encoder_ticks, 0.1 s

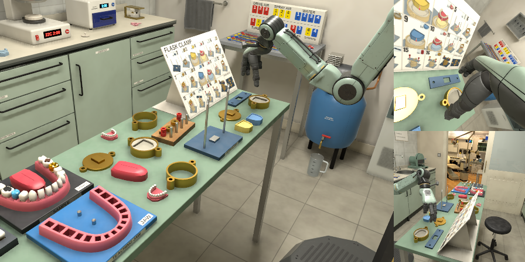R joints -13 13 110 -29 -98 35, 608 34 989, -5 -6 -100, 83 -56 0, 114, tips 20 -10 148, 30 123 150, 8 123 149, -13 48 79. Torso joints 739. Base. Camera -175 1236 1489, 58 -66 -48, -73 -69 6
1897,2199,3295,1717,938,2450,114,20,-10,148,30,123,150,8,123,149,-13,48,79,739,0,0,2048

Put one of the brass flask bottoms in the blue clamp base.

1929,2167,3263,1695,973,2501,114,20,-10,148,30,123,150,8,123,149,-13,48,79,739,0,0,2048
